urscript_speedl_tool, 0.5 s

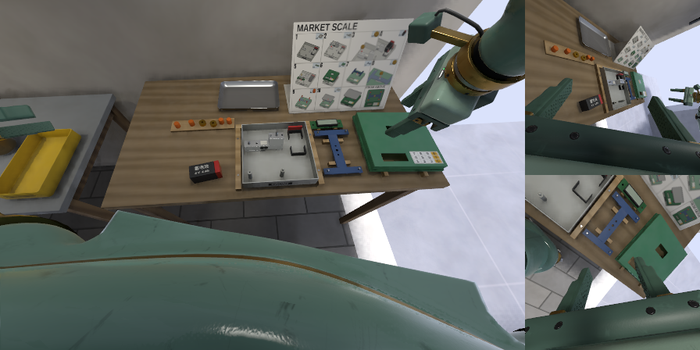R 273 255 256, 6 94 34, 50 -32 80, 62. L -447 260 249, 72 36 59, 63 -69 -36, 110. Base. Camera 565, 0 89 45, 100 0 0

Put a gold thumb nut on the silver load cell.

speedl(in_tool([0.000, 0.000, 0.000, 0.00, 0.00, 0.00]), a=5) # right
rq_move(112) # right
speedl(in_tool([-0.014, -0.049, 0.267, -0.24, -0.40, -0.97]), a=5) # left
rq_move(0) # left
set_base([0.000, 0.000, 0.000])
